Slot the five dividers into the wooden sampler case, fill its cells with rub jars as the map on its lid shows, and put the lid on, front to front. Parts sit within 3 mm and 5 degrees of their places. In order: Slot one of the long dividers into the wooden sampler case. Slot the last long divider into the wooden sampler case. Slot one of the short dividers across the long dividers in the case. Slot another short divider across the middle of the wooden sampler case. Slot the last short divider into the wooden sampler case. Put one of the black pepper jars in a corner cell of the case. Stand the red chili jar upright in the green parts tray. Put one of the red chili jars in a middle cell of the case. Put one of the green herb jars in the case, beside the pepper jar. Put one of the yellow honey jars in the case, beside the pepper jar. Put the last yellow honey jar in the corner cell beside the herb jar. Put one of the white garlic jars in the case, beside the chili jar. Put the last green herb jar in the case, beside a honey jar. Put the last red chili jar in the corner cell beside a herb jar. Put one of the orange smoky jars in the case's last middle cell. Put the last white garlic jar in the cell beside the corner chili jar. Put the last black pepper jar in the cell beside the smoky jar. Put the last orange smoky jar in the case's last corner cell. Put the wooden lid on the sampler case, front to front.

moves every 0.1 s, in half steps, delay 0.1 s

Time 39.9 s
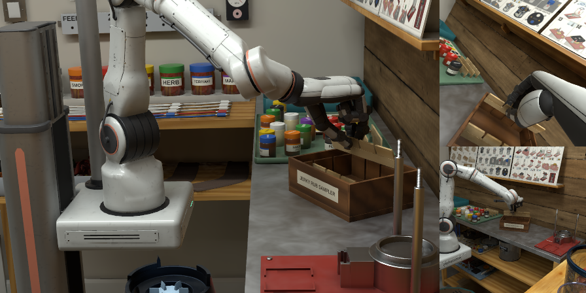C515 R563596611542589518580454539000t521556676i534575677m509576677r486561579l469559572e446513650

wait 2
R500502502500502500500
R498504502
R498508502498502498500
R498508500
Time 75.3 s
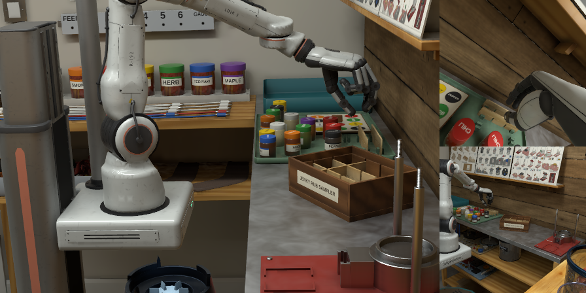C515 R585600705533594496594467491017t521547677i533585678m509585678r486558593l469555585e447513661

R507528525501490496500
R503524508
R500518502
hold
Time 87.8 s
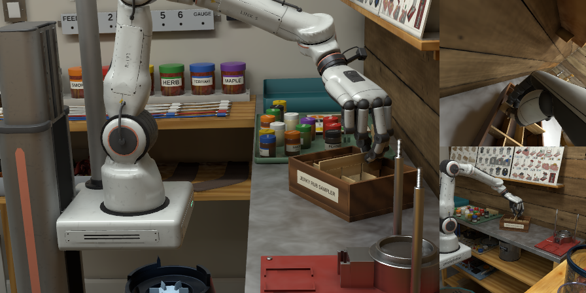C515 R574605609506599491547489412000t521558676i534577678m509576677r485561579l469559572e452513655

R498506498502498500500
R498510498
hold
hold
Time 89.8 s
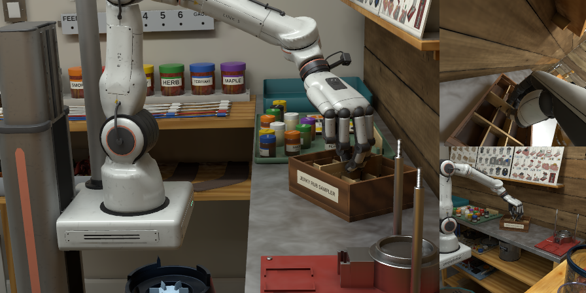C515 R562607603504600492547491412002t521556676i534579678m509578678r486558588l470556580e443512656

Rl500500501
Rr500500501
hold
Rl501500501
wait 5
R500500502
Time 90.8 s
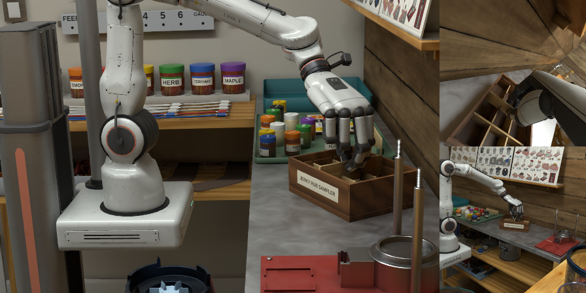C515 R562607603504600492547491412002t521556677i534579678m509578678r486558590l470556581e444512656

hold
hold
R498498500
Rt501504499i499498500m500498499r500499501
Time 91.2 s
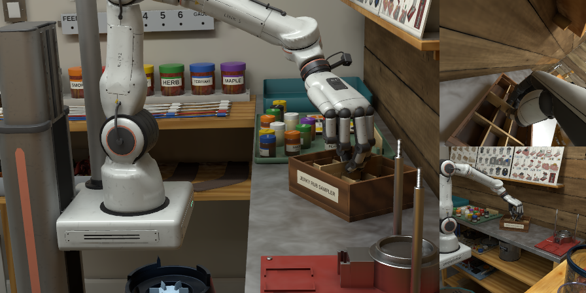C515 R562607603504600492547491412002t521556677i534579678m509578678r486558590l470556581e444512656

Rt502514495i498493497m500493496r500500499l500501499
Rt503526490i497487495m499488494r500501497l500501497
R500504500t504533485i497484493m499484491r500500496l501501496
R500510502498500498500t504532486r500501496
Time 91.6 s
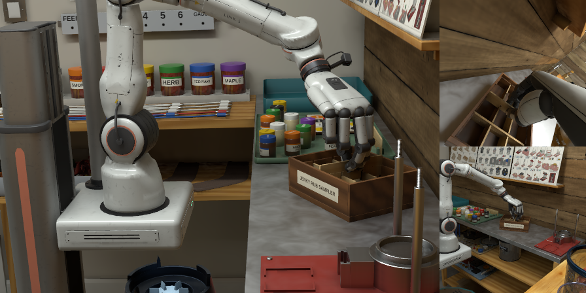C515 R562607603504600492547491412000t521558676i533578677m509577677r486558587l470557579e444512656

R498518502r500501496l501501497
R500520502r500501496l500501497
R500524500r499501496l500501497
R500524500r499501496l500501497
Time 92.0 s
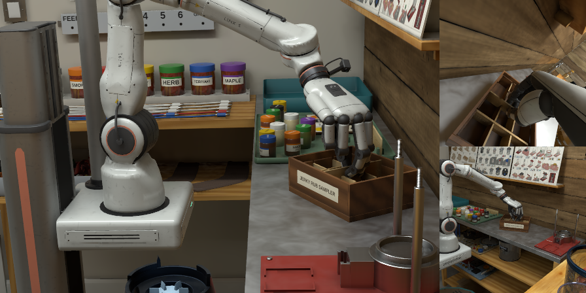C515 R562612604505600492547490412000t522558676i534578677m510577677r486559583l470558575e445513656

R500518500
R500510500
R500506500r500502498l500501499
hold
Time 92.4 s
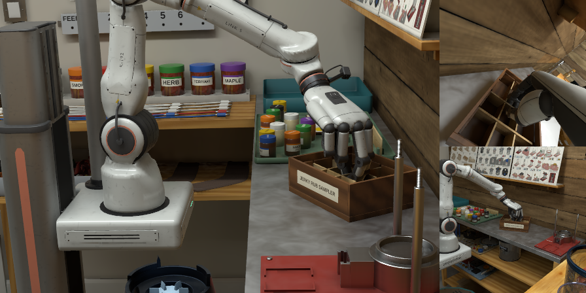C515 R562614604505600492547490412000t522558676i534578677m510577677r486561580l469559573e446513656

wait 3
R500502500t502516494i498492497m498492496
R500500500t501500500i500499500m500499500
R500498500t500499500i500501500m500501500
R500496500t500499500i500502500m501502500
R500488502t500499500i500502500m500502500
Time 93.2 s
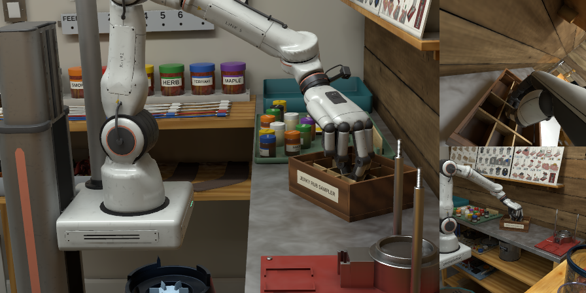C515 R562614604505600492547490412002t521556676i534579678m510579678r486561579l469560572e446513656

R498474502t500498500i500503500m500503500
R498452500t500492500i500507500m500506500r500498505l501497503
R501438504500498500500m499505500l500498504
R510442534500488500500i500503500m499504500r500497510l501497508
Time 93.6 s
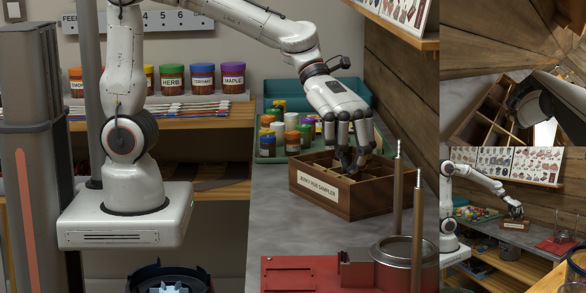C515 R562607604505599491547490412011t521551676i534584678m510583677r486560582l469558574e444512656

R522456563500478500500r500499506l501499505
R530478584500472500500r500500505
R533492593500470500500r500500503l500500502
R534498597500468498500r500500503l500500502
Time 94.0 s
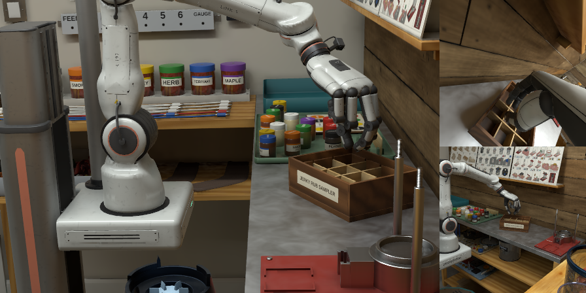C515 R568599621506599491563489423017t521548676i534586678m509586678r486558590l469556580e439512657

R534500597500468498500r500500503l500500502
R534500597500468498500r500499502l501500502
R536502599502468498500r500499502l501500502
R534500597502468496500
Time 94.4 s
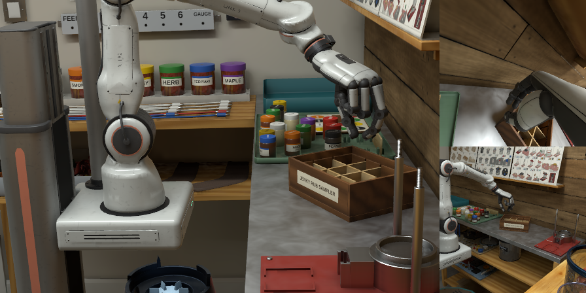C515 R576599642509599492579488440017t521547676i534586678m509586678r486557593l470556583e441512657

R534500597502466496500l500499502
R534500599502466498500
R534502597502468498500
R534500597502468496500
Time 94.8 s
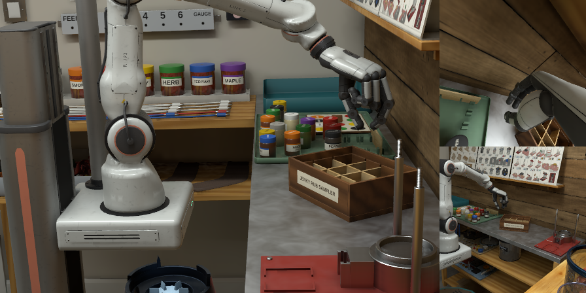C515 R584599664512599494591487461017t521547676i534586678m509586678r486557594l469555585e445513658

R534500595502468496500l501500500
R534498595502468498500
R533502591502470498500
R528506580502472496500
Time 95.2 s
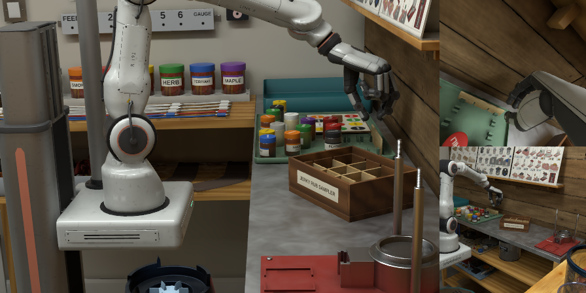C515 R591599685514599496598486483017t521547676i534586678m509586678r486557594l470555585e452513661

R524510568502476496500
R516518546502484498500
R509528525502492498500
R503524508
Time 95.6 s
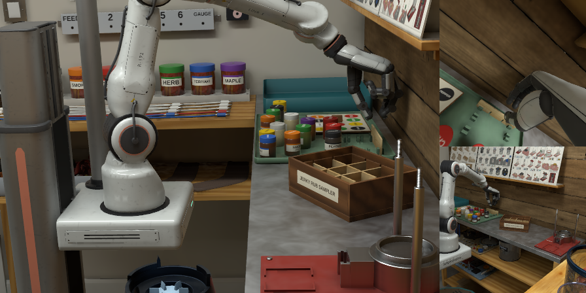C515 R595603696515599498599485496017t521547676i534586678m509586678r486557594l470555585e458515663

R500518500502498498500
hold
hold
hold
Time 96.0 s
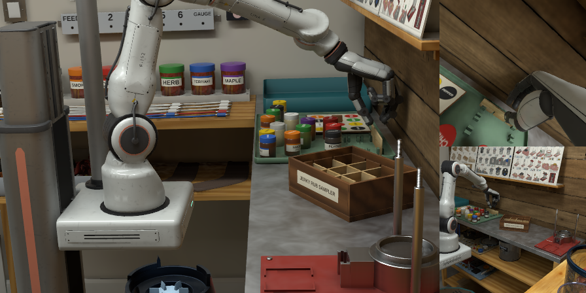C515 R595606696516599499599484497017t521547676i534586678m509586678r486557594l470555585e458515663

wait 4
R496498498
hold
hold
hold
R498504500
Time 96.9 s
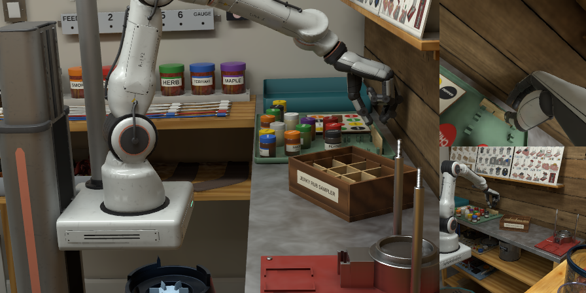C515 R595606696516599499599484497017t521547676i534586678m509586678r486557594l470555585e458515663

R498512500
R500524500
R500532500
R498532500502502500500
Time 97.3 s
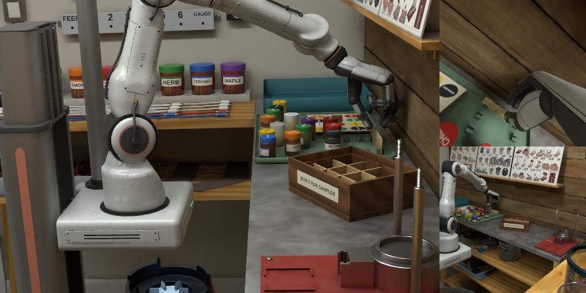C515 R595611697515599499599485497017t521547676i534586678m509586678r486557594l470555585e460515664

R498528500
R498518498
R498510498
hold
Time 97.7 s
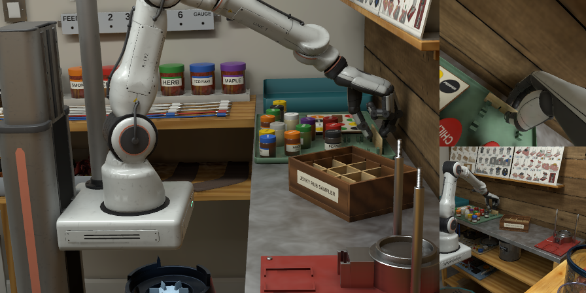C515 R595615697515599500599485496017t521547676i534586678m509586678r486557594l470555585e462516664

hold
hold
Rt500504500i500497500m500496500
R498500498
Rt500504500i500496500m500496500
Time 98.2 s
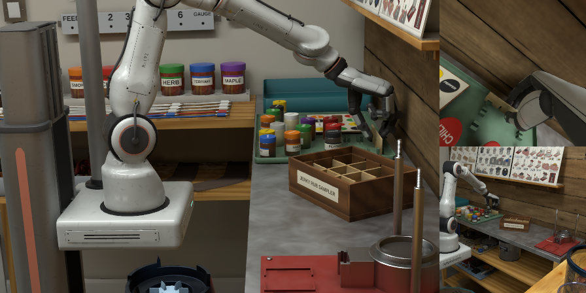C515 R595616697515599500599485496012t522550676i534583678m509583678r486557594l470555585e462516664

Rt500504500i500496500m500495500
Rt500504500
Rt500504500i500496500m500495500
Rt500504500i500496500m500495500
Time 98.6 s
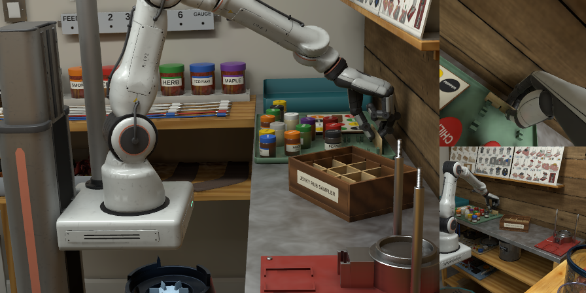C515 R595616697515599500599485496003t522554677i534579678m509578678r486557594l470555585e462516664

Rt500499500i500496500m499500500
Ri500498500
R498498500t501513496i499496498m499494497r500500498l500501498
R498488500t502527490i497490496m499487494r500500496l501500496
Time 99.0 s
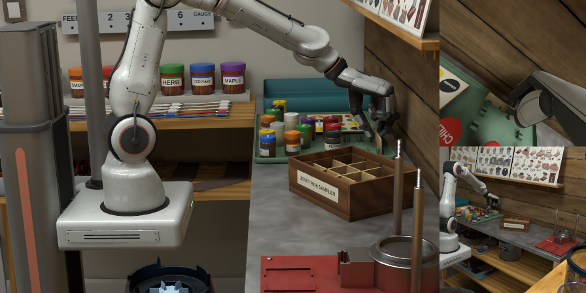C515 R595616697515599500599485496001t522554676i534577678m509577678r486557593l470555584e462516664

R498472500t504535485i496485494m499483492r500500496
R498448498i496485494r500500496l501501496
R499426496t504532486r500500496l501501496
R497414492498502500500r500500496
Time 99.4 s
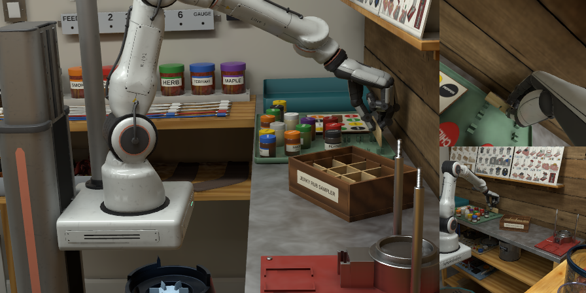C515 R595606697516599500599484496000t522557676i533577678m509576677r486557588l470556579e458515663

R494414483498504500500r500501496l500501497
R484436454498514498500r500501496l500501497
R476458422497522496500
R470480405495528493500r499501496l500501497
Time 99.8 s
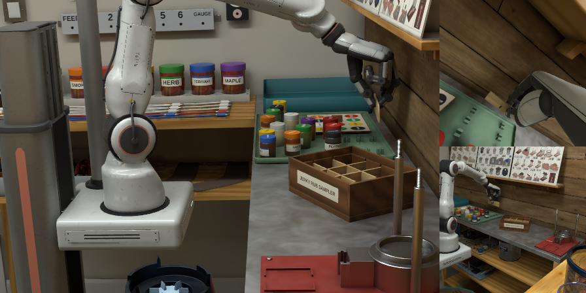C515 R593592687517598496597482486000t522557676i532577678m509575677r487558583l470557575e451513661

R469494395495532493500
R469502395493532495500
R469502395493532495500r500502498l500501498
R467500395493532495500
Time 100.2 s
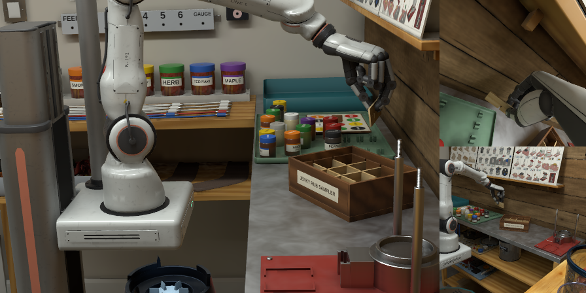C515 R587591664521597489591477465000t522557676i532577678m509575677r486559580l469559573e442512658

R469500395493532495500
R469502395493532495500
R469502395491532495500
R469502395491532495500
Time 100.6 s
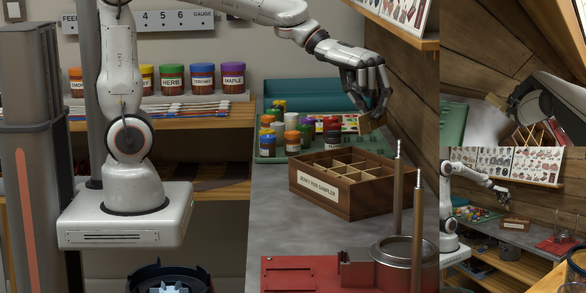C515 R581591644521596482581472448000t522557676i532577678m509575677r486560579l469559572e438512657

R471502396493534493500
R471500396493534493500
R469502395493532495500
R469502397491532495500
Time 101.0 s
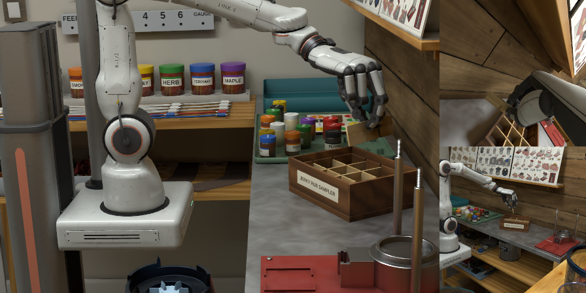C515 R574591618520594472563466430000t522557676i532577678m509575677r486560579l469559572e437512657

R470502399491532495500
R475504410493528495500
R478506421495524495500
R483514441494520497500
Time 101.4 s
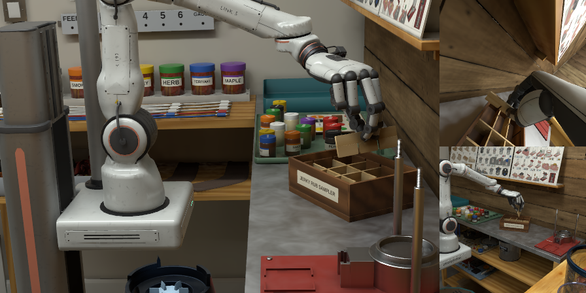C515 R568592598517592465546461420000t522557676i532577678m509575677r486560579l469559572e440512657

R489520462494514497500
R494522481
R497518494
Rt503531486m498484491r499501500
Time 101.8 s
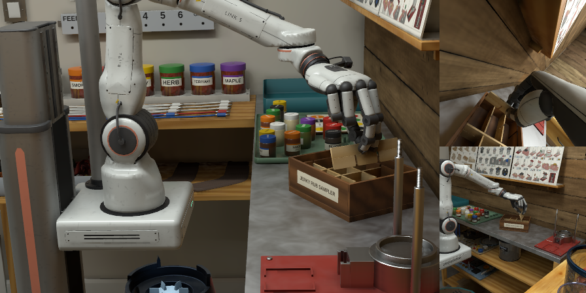C515 R567595593516591462541459418000t522557676i532577678m509575677r486560579l469559572e443512657

R500502500
hold
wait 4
R498500502
hold
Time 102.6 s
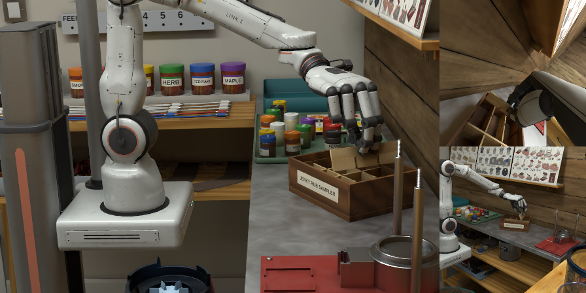C515 R567596593516591462541459418000t521557676i532577678m507575677r485561580l469559572e444512657

hold
hold
R498502504496492501500
R497508508492484503500
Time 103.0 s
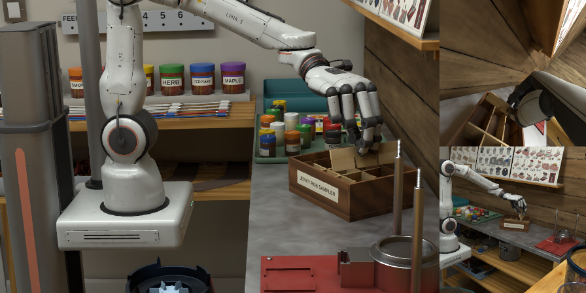C515 R567596593516591462541458419000t521557676i532577678m507575677r485561580l469559572e444512657

R497508506494488503500t503531487i498485493m501485492
R500508502
R504506501
R504504502
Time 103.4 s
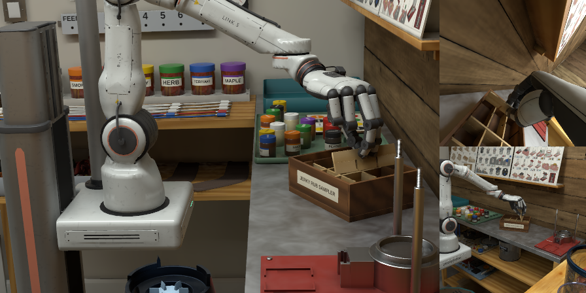C515 R567598594517590459547456424000t522557676i534576677m509575677r485561580l469559572e442512657

R502500502
R502500502500500498500
R500504500502500496500
R498508500503500494500
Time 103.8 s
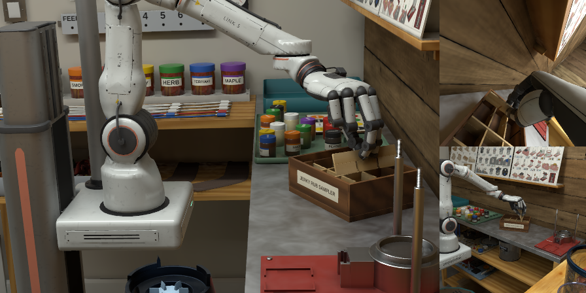C515 R567599595518590460547456423000t522557676i534576677m509575677r485561580l469559572e443512657

R498510500503500494500
R498512500
R500508498500500498500
hold
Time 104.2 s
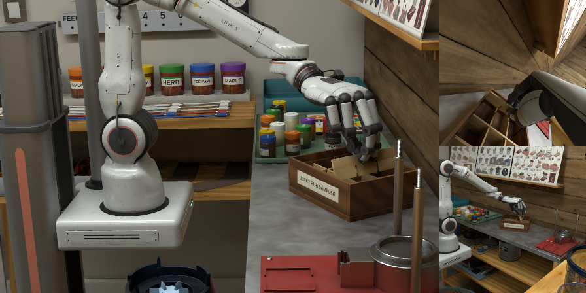C515 R567601594521590461545456423000t522557676i534576677m509575677r485561580l469559572e442512657

R500500500
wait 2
R498502498502500498500
R499506496
R498506498
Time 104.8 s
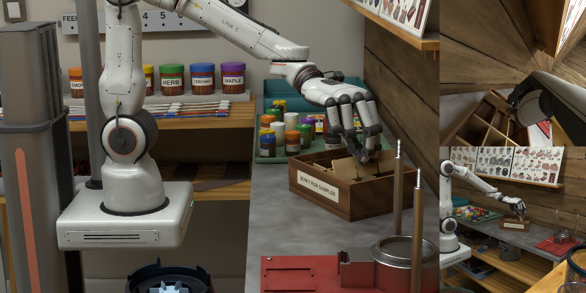C515 R567602594521590461545456422000t522557676i534576677m509575677r485561580l469559572e442512657

R498506500502502500500
R498504504502504500500
R497504506t502531487i497486494m498484491
R496504501504498502500
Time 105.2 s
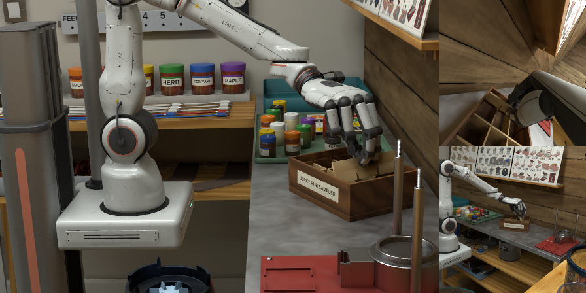C515 R567602595521590462544457421000t522557676i534576677m509575677r485561580l469559572e443512657

R496502498508494503500
R501502494513500506500
R503502490519506508500
R504502484525504511500
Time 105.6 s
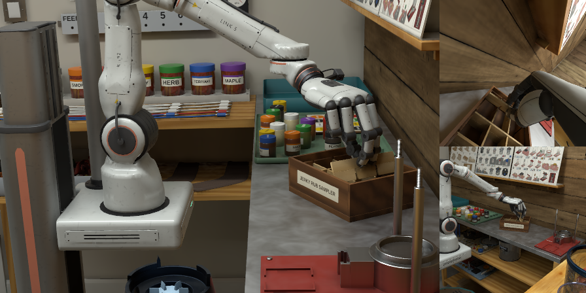C515 R567603594518593468546464419000t521557676i534576677m507575677r485561580l469559572e443512656

R504504482525498511500
R503506488515498508500
R499506496506500503500
hold
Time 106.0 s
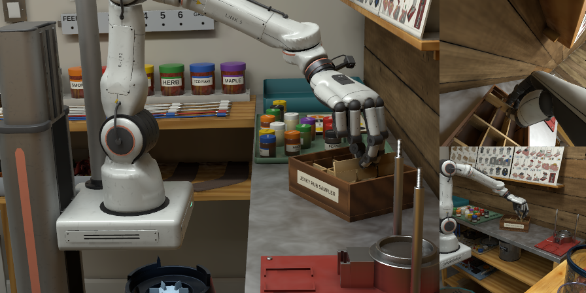C515 R568602593511598481548478415000t521557676i534576677m507575677r485561580l469559572e446513656

hold
hold
R496502498502500496500
R496496498501500492500
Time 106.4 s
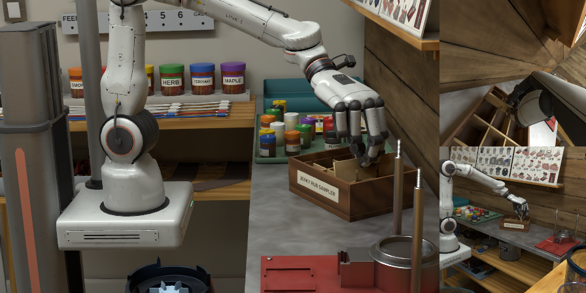C515 R568602593512598482548478415000t521557676i534576677m507575677r485561580l469559572e445513656

R494496503489504489500
R493498507477506487500
R495500505483502490500
hold
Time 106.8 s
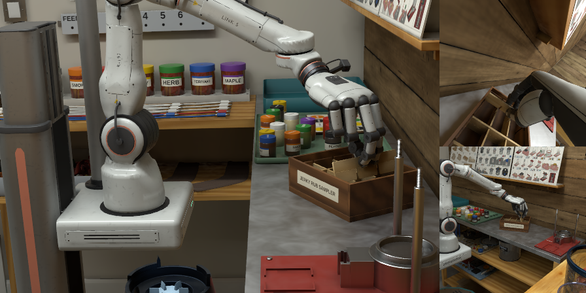C515 R567602593519594472544466417000t521557676i534576677m507575677r485561580l469559572e442512657

hold
hold
hold
R498504500496500500500
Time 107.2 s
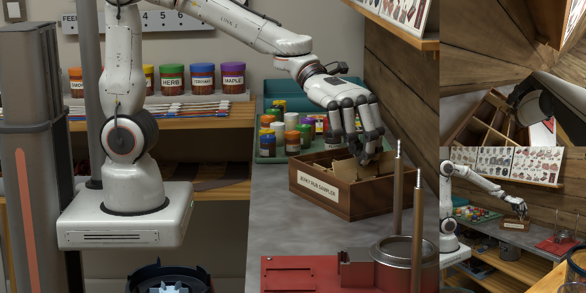C515 R567602593520594471544466417000t521557676i534576677m507575677r485561580l469559572e442512657

R498508500494500499500
R498508502
R498508502
R498510502500502500500
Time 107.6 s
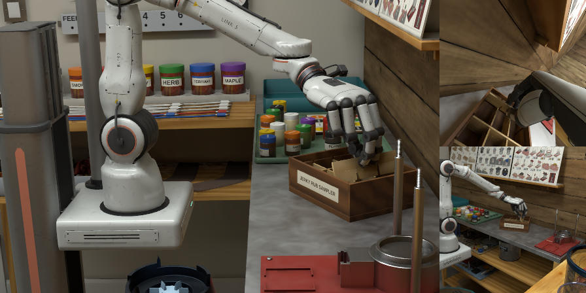C515 R567602593520593469544463418000t521557676i534576677m507575677r485561580l469559572e443512657

R498510504
R496510501504498502500
R498508498509494505500
R501508492515500508500
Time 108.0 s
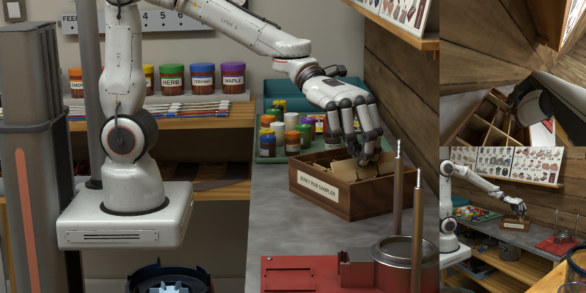C515 R567602594519594471545465418000t521556676i534576677m507575676r485561580l469559572e442512657

R503508490519506510500t503532486m500485493
R504510486525504511500
R504512484525498511500
R503514488517498508500
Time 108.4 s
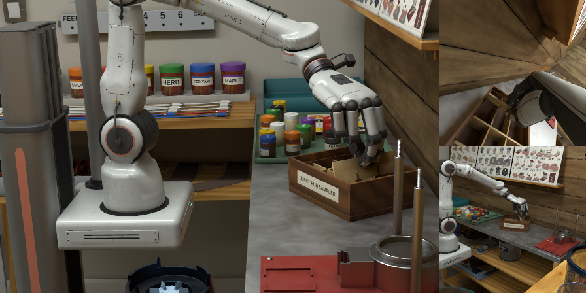C515 R568602592512598485546482413000t521556676i534576677m508575676r485561580l469559572e446513655

hold
hold
hold
hold
hold
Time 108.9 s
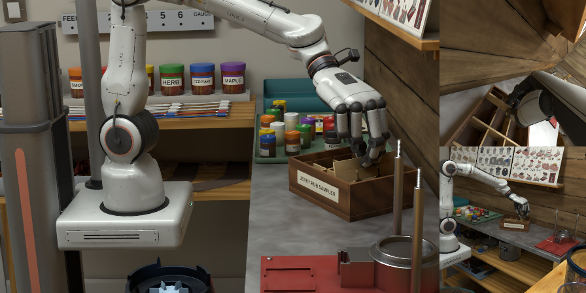C515 R568602592511599488546484413000t521556676i534576677m508575676r485561580l469559572e447513655

hold
R496510503492500497500
R493506507483500492500
R495506507
R498508504496500498500
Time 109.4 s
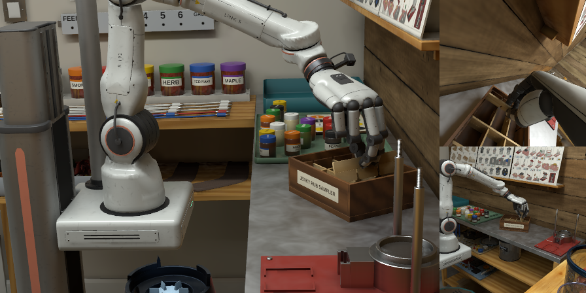C515 R568602593514597480545476414000t521556676i534576677m508575677r485561580l469559572e444513656

R498510500
R498510502
R498512504502502500500
R495512505502504500500
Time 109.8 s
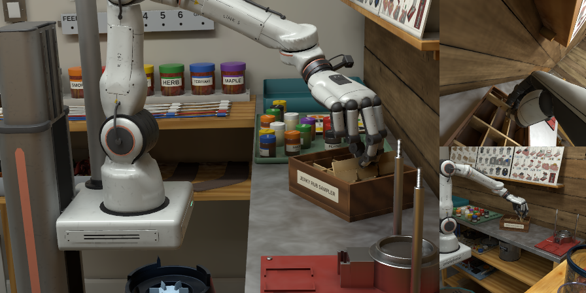C515 R567602593515597480545475414000t521556676i534576677m508575677r485561580l469559572e444512656

R496512503504498502500
R498512500509494505500
R501512494515500508500
R503512490521506511500
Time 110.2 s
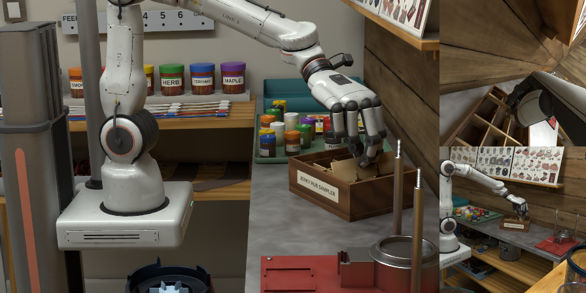C515 R567602593513598484547479414000t521556676i534576677m508575677r485561580l469559572e444512656

R503514488525502513500
R504516486525498511500
R501516492517498508500
R498518498
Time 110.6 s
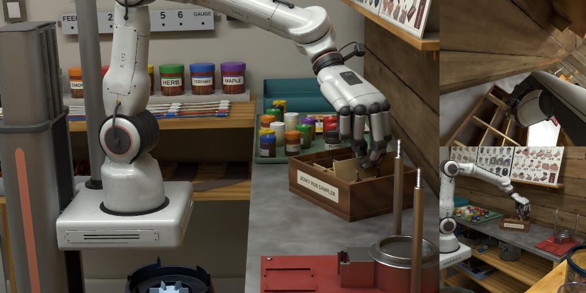C515 R568602591505600499547497412000t521556676i534575677m508575676r485561580l469559572e450513653

Rt504534485
R498518502
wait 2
R493512505489500495500
R493506511477500489500
